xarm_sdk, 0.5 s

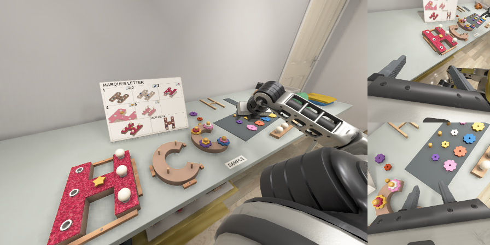R 266 -605 126, 39 -53 -76, -78 -62 3, 48. L 348 326 221, 41 -72 -56, -87 -50 0, 110. Base. Head -44 32. Camera 105 -63 404, 61 -59 -52, -70 -72 0
right.set_servo_cartesian([265.7, -605.5, 125.9, 177.5, -40.8, -49.8])
right.set_gripper_position(372)
left.set_servo_cartesian([348.3, 325.9, 221.0, 179.9, -56.2, -60.1])
left.set_gripper_position(850)
base.move(0.0, 0.0, 0.0)
head.move(-44.1, 31.5)

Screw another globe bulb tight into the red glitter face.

right.set_servo_cartesian([186.4, -700.0, 98.8, 178.4, -45.1, -61.1])
left.set_servo_cartesian([348.2, 325.9, 221.0, 179.9, -56.2, -60.1])
head.move(-44.2, 31.5)
